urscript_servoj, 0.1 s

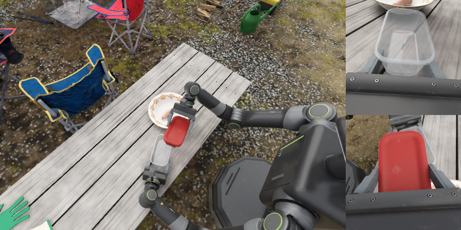R joints 49 -3 74 58 -107 118, 580 40 590, -16 76 -62, 98 19 -2, 97. L joints 20 26 85 -93 74 -67, 579 199 491, 34 -86 -38, -93 -37 0, 78. Torso joints 308. Camera 408 404 1455, 24 -42 -88, -83 -56 4
servoj([0.8590, -0.0484, 1.2829, 1.0111, -1.8604, 2.0545]) # right
rq_move(30) # right
servoj([0.3422, 0.4522, 1.4779, -1.6223, 1.2910, -1.1720]) # left
rq_move(75) # left
set_torso([0.308])

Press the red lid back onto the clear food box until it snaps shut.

servoj([0.9499, -0.1083, 1.0789, 1.0095, -1.7929, 1.9349]) # right
rq_move(48) # right
rq_move(93) # left
